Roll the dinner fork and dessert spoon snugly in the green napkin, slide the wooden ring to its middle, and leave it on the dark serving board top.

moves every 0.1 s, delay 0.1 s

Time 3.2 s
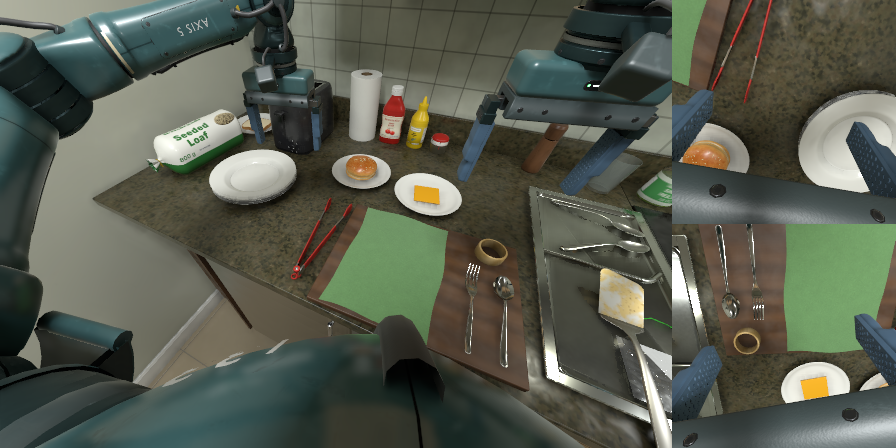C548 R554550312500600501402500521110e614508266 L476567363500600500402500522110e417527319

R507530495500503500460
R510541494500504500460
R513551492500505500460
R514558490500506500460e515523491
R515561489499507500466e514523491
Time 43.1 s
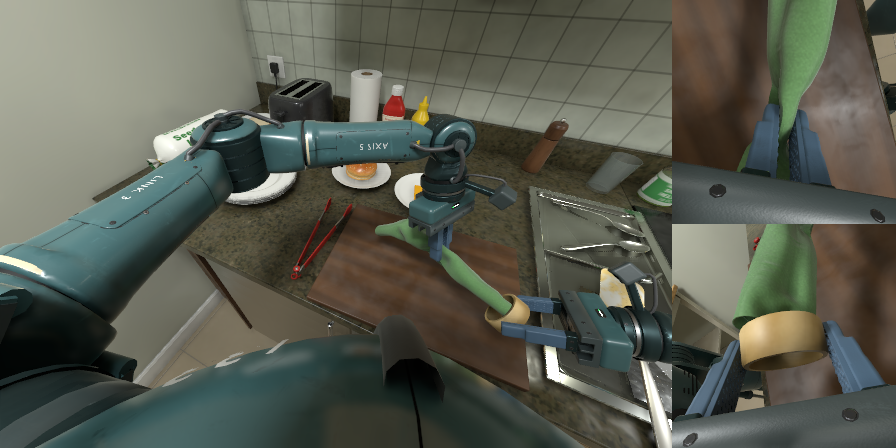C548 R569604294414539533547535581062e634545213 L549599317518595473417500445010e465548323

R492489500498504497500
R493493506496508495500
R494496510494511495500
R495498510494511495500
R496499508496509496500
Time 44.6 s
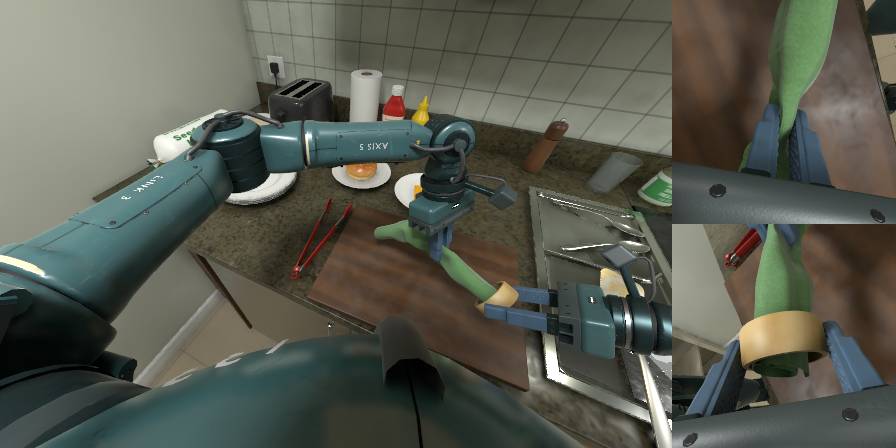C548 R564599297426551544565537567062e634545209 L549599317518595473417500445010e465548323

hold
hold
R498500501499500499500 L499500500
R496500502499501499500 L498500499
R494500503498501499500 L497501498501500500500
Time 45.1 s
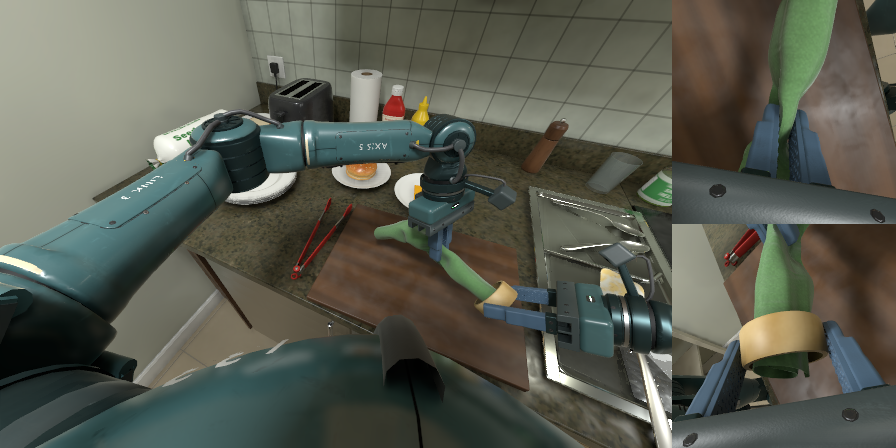C548 R563599298427552544566537566062e634545210 L549599317518595473417500445010e464548323

R492500503498502498500 L496501497
R490501505498502498500 L496501497501500501500
R489501506 L495502497
R487502506500501500500 L494502497
R486503506 L493503496
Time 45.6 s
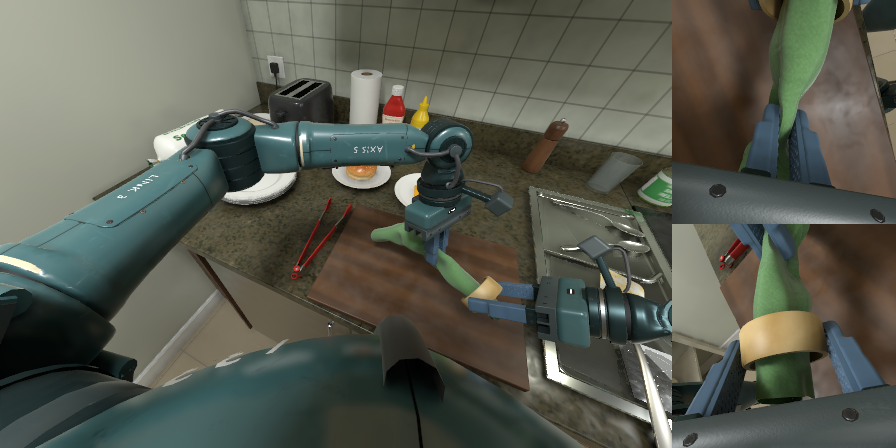C548 R558600301429555544568537563062e635544216 L546600315517595474417500445010e462548324

R485503507500501500500 L492503495
R484504508500501500500 L492504495
R485505509501501501500 L494505496
R487506510 L496506497
R490507511 L498507498
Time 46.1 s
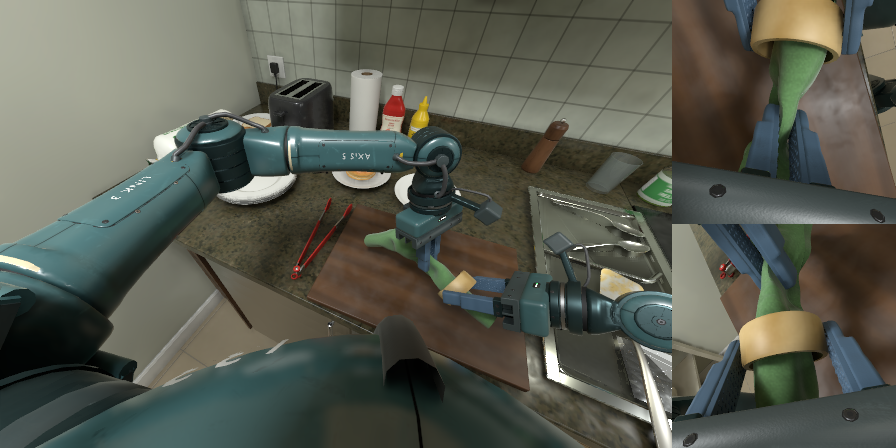C548 R550602305429554546568537563062e635543228 L543603313517595474417500445010e458550324

R492508512 L500509499
R494509510 L501511500
R497510508 L504513501
R507512508499501498500 L511517504501501500500
R516513509497501497500 L518520507502501501500
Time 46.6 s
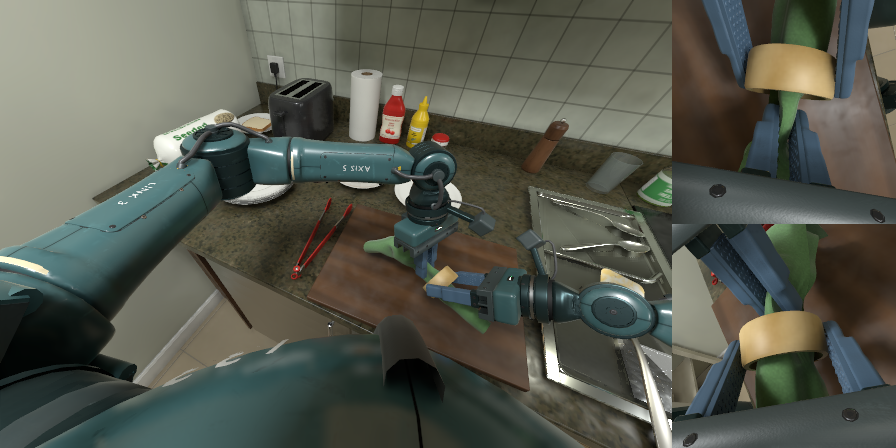C548 R547607310429554546569537563062e634544237 L544608313517595474417500445010e459552324

R517514508497500498500 L518519507
R513513506498500499500 L514517506
R509512505498501499500 L509515505
R507511504499501498500 L507514504
R506508503 L505511503
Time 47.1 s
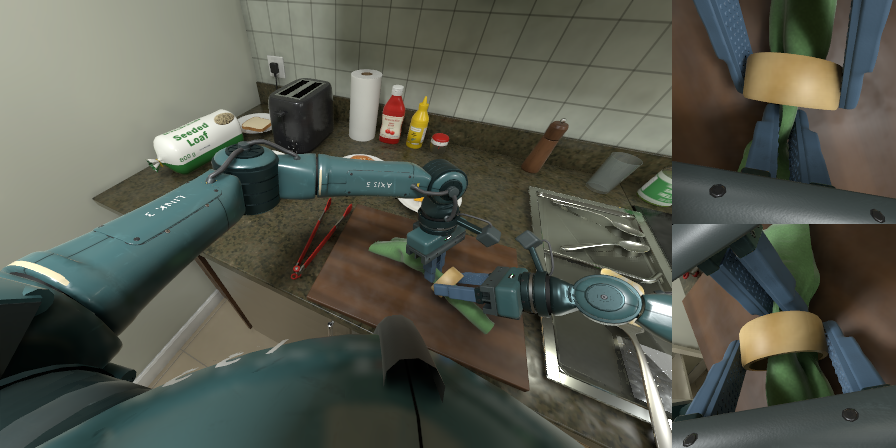C548 R554614314432558544571538560062e634547238 L552618317516596476416500445010e468556321

R504505502500501500500 L503507502
hold
L500502500
L500501499
R500500500
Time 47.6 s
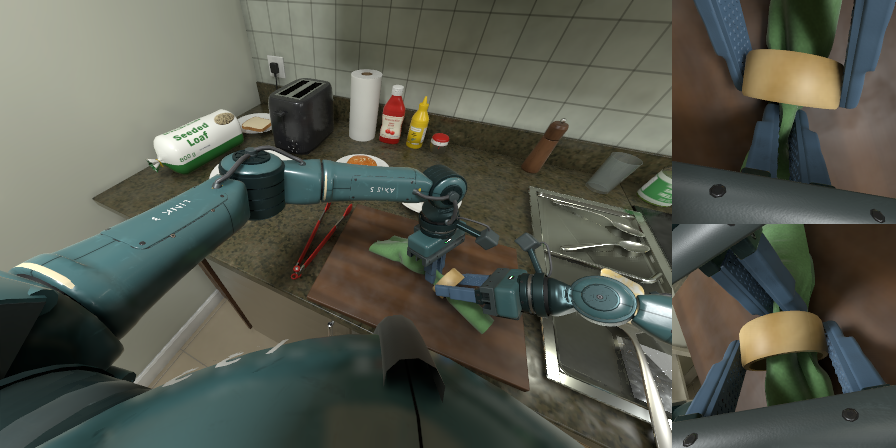C548 R556616314433559544572537559062e634548238 L553620318516596476416500445010e470558320

hold
R500499500500500500500
L500500500500500500497
hold
hold
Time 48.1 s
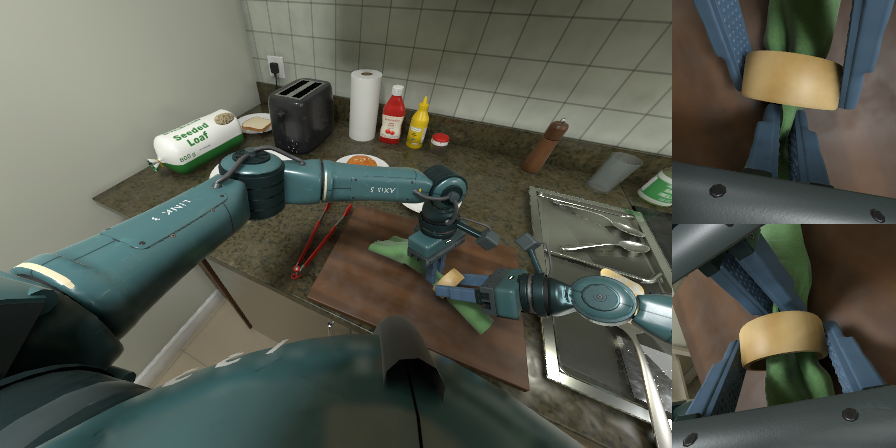C548 R556616314433559544572537559062e634548238 L553620317516596476416500445009e470558320

L500501500
L500501500500500500527
hold
hold
R500500500
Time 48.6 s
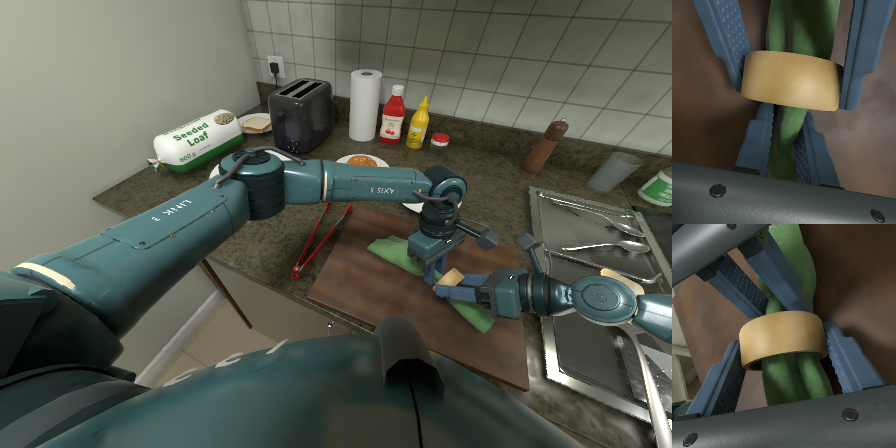C548 R556616314433559544572537559062e634548238 L553620317516596476416500445028e470558320

hold
hold
L500498500
L498493502
R499500501 L496486505
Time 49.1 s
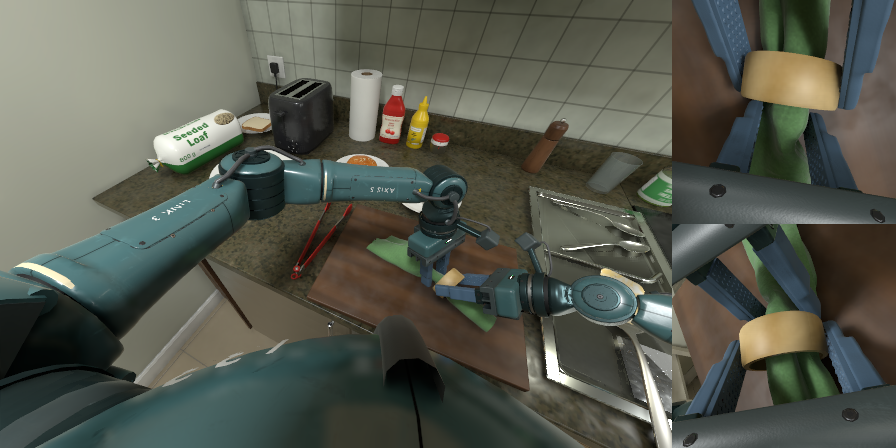C548 R556616314433559544572537559062e634548238 L553620317516596476416500445036e470558320

R497500504 L494478509
R495501508 L490473511500501500500
R493501510499500499500 L482472513500505501500
R493500511 L475473515499508501500
R493500511499500499500 L471474516499510500500
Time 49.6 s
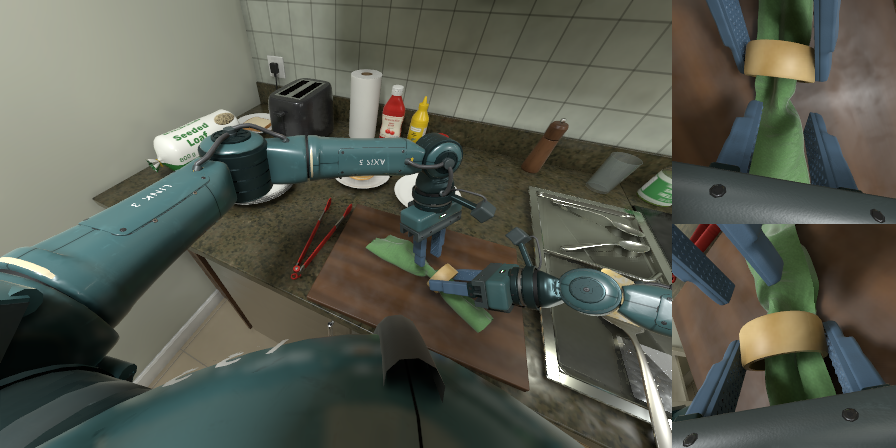C548 R553616318433560544572537559062e633547243 L546607323515596475414500449036e465552323

R493500511499500499500 L472476515500511500500
R493500510499500499500 L478482512500509500500
R495500509 L486489507500506500500
R498500505 L494495503
R499500502
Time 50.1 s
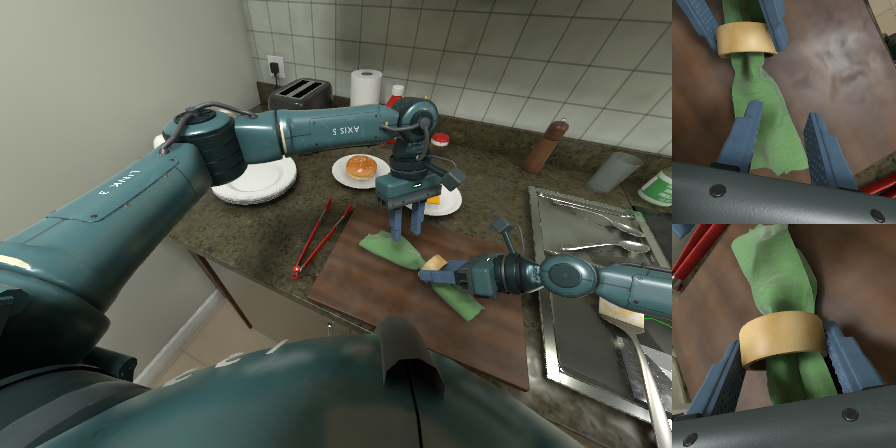C548 R550616323434562543572537558062e630545251 L535597329511596473407501463036e456546325

hold
hold
hold
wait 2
L496506506499498500540
L493512512499495500540
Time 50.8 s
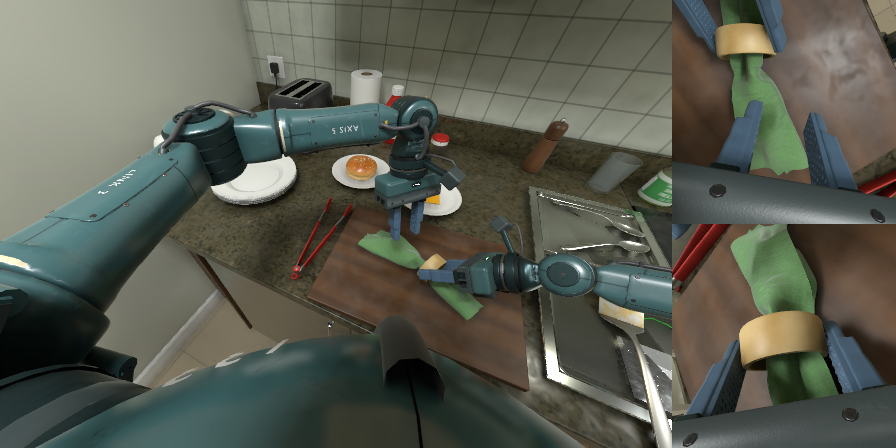C548 R550616323434561543572537558062e630545252 L534598330511596473407500462037e455547325

L490517516500493500540
L490519518500492500540
L490521519500492500540
L490521518500492501540
L491522515500493501500
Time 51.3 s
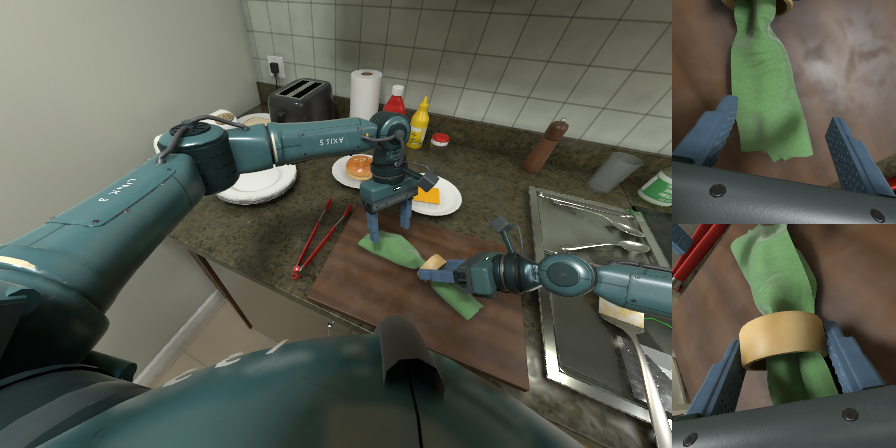C548 R550617323434562543572537558062e630545251 L529607339514596474413500451078e452551325

L493522511500495500500
L495522508
L497522504
L499520502
L499517501501499500497
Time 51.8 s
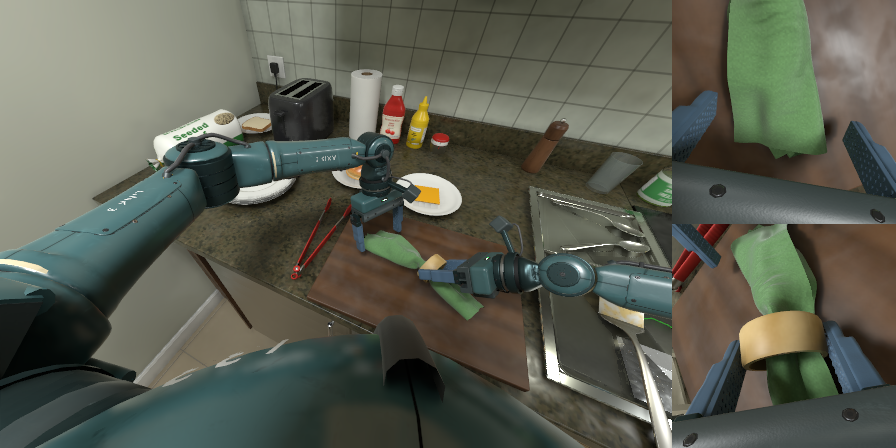C548 R550617323434562543572537558062e630545251 L527619343516595475416499445104e451557324

L501510502
L503503502500500500497
L505500503
L506500503500500500497
L506500503
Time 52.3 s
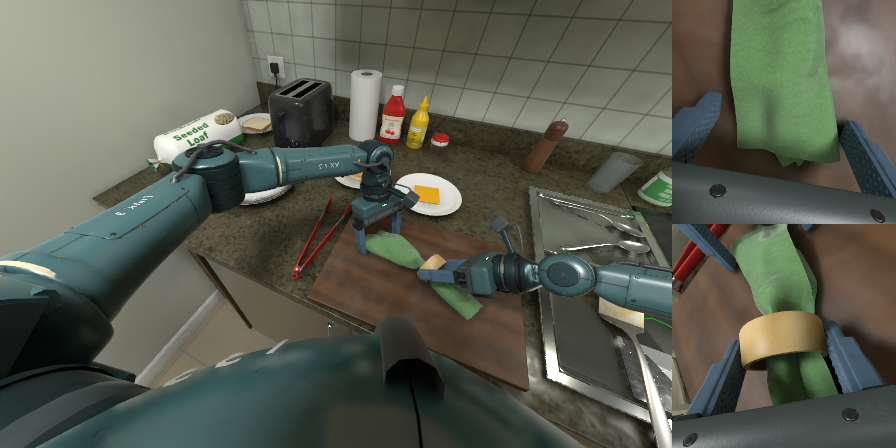C548 R550617323434562543572537558062e630545252 L528623345516596475417500445095e454559324

L506500504500500500497
L507500504
L506500504500500500497
L505500503
L505500503500500500497
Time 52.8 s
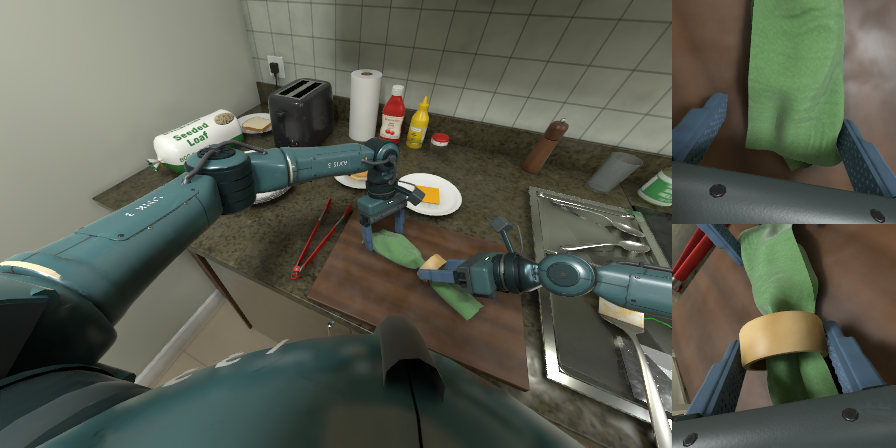C548 R550617323434562543572537558062e630545252 L531623346516596475417500445089e457559323

L505500503
L504500502500500500497
hold
L500500501500500500497
hold
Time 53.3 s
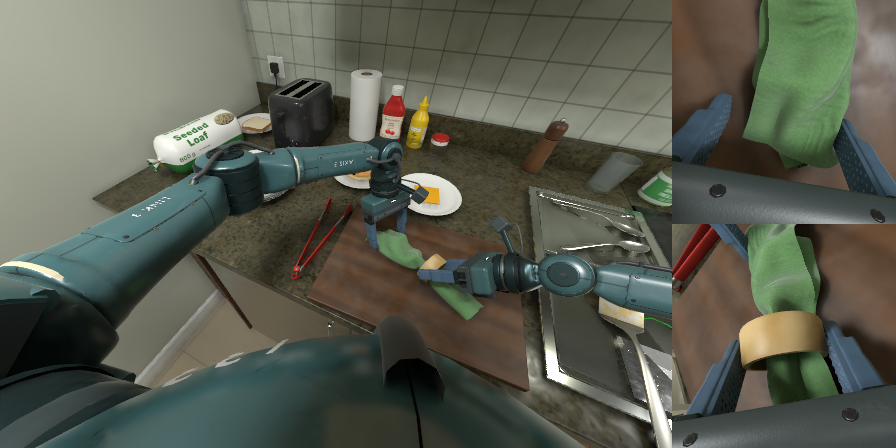C548 R550616323434562543572537558062e630545252 L533623348516596475417500445080e461559323

L500500500500500500497
hold
L500500500500500500497
hold
L500500500500500500497
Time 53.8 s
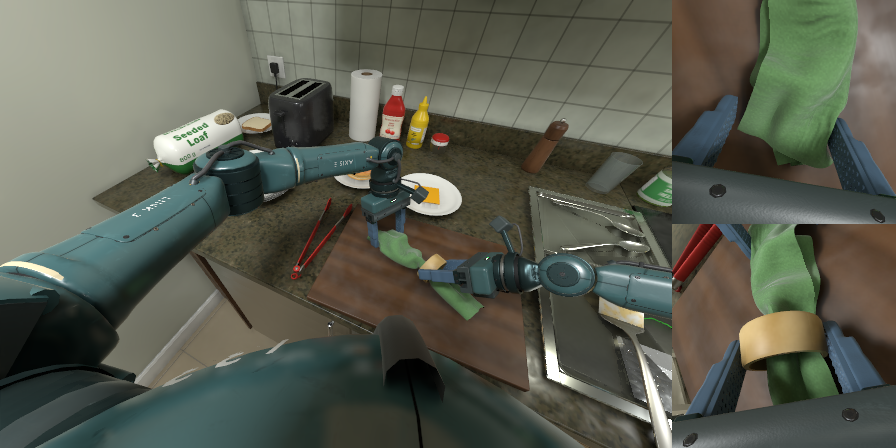C548 R550617323434562543572537558062e630545251 L533623348516596475417500445074e461559323

hold
L500500500500500500497
hold
L500501500500500500497
hold
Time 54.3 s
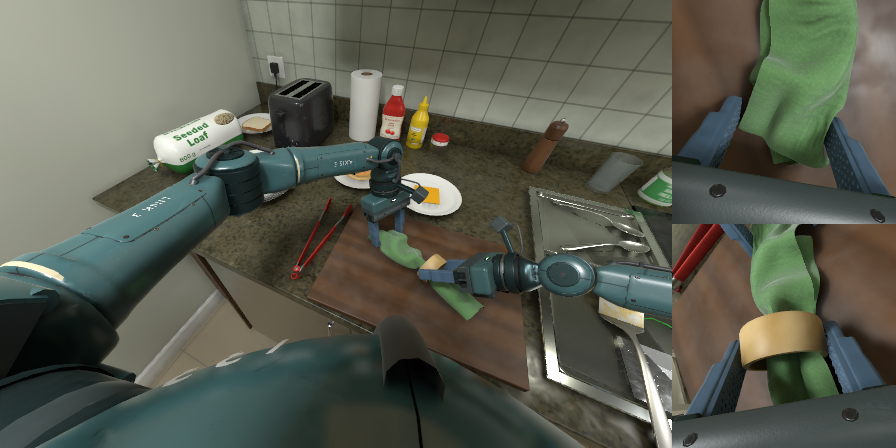C548 R550617323434562543572537558062e630545251 L533623348516596475417500445065e461559323

L500500499500500500497
hold
L500500500500500500497
hold
L500500500500500500497
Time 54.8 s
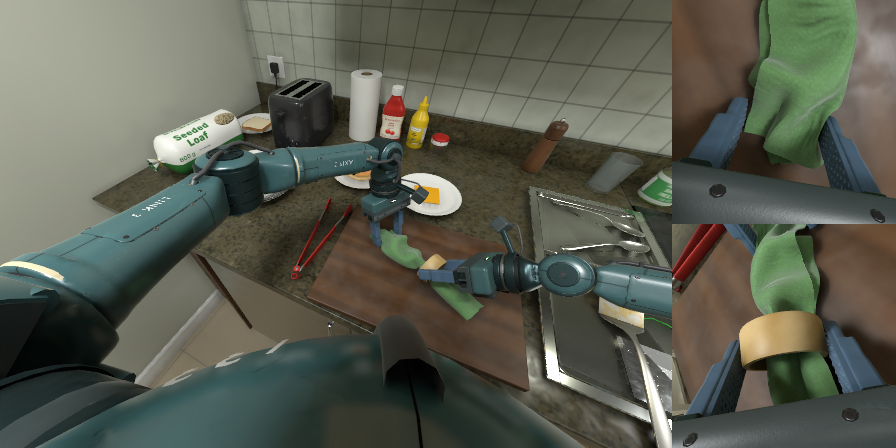C548 R550617323434562543572537558062e630545252 L533623348516596475417500445059e461559323

hold
L500500500500500500497
L500500500500500500495
L500500500500500500495
L500500500500500500495
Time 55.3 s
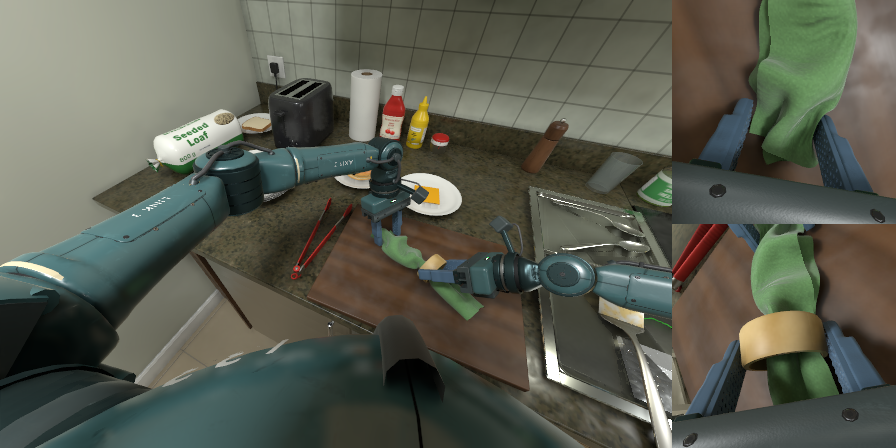C548 R550617323434562543572537558062e630545251 L533623348516596475417500445048e461559323

L500500500500500500495
L500500500500500500495
L500500500500500500495
L500500500500500500495
L500500500500500500490
